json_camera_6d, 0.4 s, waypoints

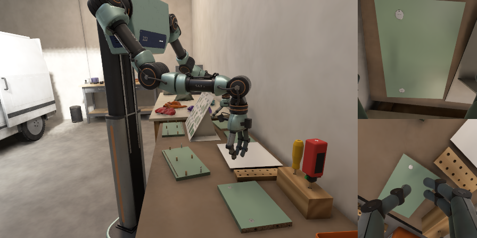R 204 121 732, 4 97 25, 72 -20 67, 20, tips 0 -19 145, 12 18 147, -12 18 147. L 346 -8 1540, 4 97 26, -99 7 -11, 126, tips 0 98 129, 12 -97 132, -12 -98 132. Base. Camera 458, -4 -97 -25
{"right": {"position": [0.204, 0.121, 0.732], "rotation": [-0.697, -0.157, 0.700, 0.716, -0.203, 0.667], "gripper": 0.020, "thumb": [0.000, -0.019, 0.145], "index": [0.012, 0.018, 0.147], "middle": [-0.012, 0.018, 0.147]}, "left": {"position": [0.346, -0.008, 1.540], "rotation": [0.126, 0.251, -0.960, -0.991, 0.070, -0.112], "gripper": 0.126, "thumb": [0.000, 0.098, 0.129], "index": [0.012, -0.097, 0.132], "middle": [-0.012, -0.098, 0.132]}, "base": [0.000, 0.000, 0.000]}

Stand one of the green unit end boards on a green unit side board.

{"right": {"position": [0.204, 0.121, 0.731], "rotation": [-0.697, -0.158, 0.700, 0.716, -0.204, 0.667], "gripper": 0.020, "thumb": [0.000, -0.019, 0.145], "index": [0.012, 0.018, 0.147], "middle": [-0.012, 0.018, 0.147]}, "left": {"position": [0.348, 0.015, 1.545], "rotation": [0.133, 0.245, -0.960, -0.990, 0.081, -0.116], "gripper": 0.126, "thumb": [0.000, 0.083, 0.139], "index": [0.012, -0.084, 0.139], "middle": [-0.012, -0.084, 0.139]}, "base": [0.000, 0.000, 0.000]}
